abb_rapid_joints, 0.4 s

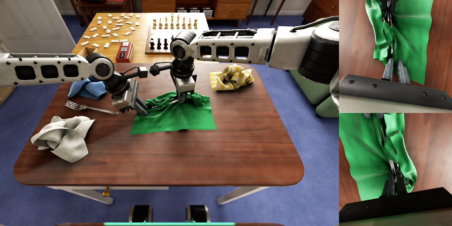R joints 83 14 -102 75 87 -75 -44, 489 -39 827, 0 0 -100, 96 27 0, 9. L joints 80 41 -105 96 97 -49 -41, 443 93 816, 0 -43 -90, -100 0 0, 13. Torso joints 397. Base. Head 0 54. Camera 112 0 1260, 58 0 -81, 0 -100 0
T_ROB_R: MoveAbsJ [83.0,13.9,-102.0,74.7,86.8,-75.1,-43.6], vmax, fine, tool0;
T_ROB_R: g_MoveTo 8.6;
T_ROB_L: MoveAbsJ [80.3,40.5,-104.6,95.9,97.3,-49.5,-40.8], vmax, fine, tool0;
T_ROB_L: g_MoveTo 12.8;
Set_torso [396.7];
Set_base [0.0,0.0,0.0];
Set_head [0.0,54.4];

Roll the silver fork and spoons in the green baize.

T_ROB_R: MoveAbsJ [83.6,15.6,-101.5,75.7,87.0,-75.6,-43.1], vmax, fine, tool0;
T_ROB_R: g_MoveTo 0.0;
T_ROB_L: MoveAbsJ [79.7,40.1,-104.9,95.2,97.0,-49.2,-41.0], vmax, fine, tool0;
Set_base [-0.1,0.0,0.0];
Set_head [0.1,54.5];
